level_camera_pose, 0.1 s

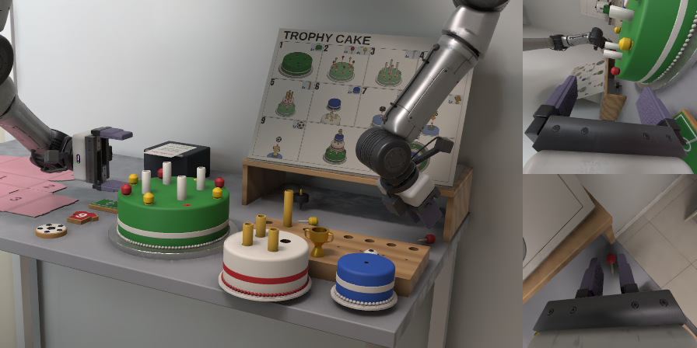R 317 404 1231, 57 75 35, 53 0 -85, 25. L -261 355 1350, 92 0 -39, 0 100 0, 94. Base. Camera 465, 1 26 96, 100 -4 0
R579601558557575535553500415025 L435589587592500461500600500094 B500500500

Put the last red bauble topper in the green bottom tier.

R580602558557575535553500415025
